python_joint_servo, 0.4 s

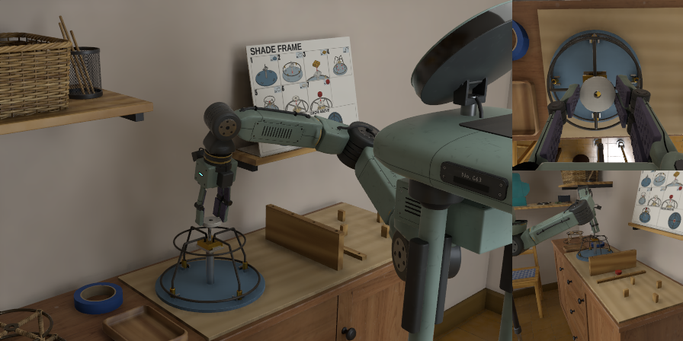R joints 24 111 -73 100 101 -99 -107, 682 240 195, 23 1 -97, 10 -99 1, 48. Torso joints 589. Camera -608 977 761, 79 -53 -29, -56 -83 1
arm.servo_j([0.417, 1.936, -1.276, 1.745, 1.762, -1.730, -1.862])
arm.gripper.move(0.048)
torso.move(0.589)

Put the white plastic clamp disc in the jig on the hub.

arm.servo_j([0.413, 1.927, -1.276, 1.744, 1.750, -1.720, -1.885])
arm.gripper.move(0.039)
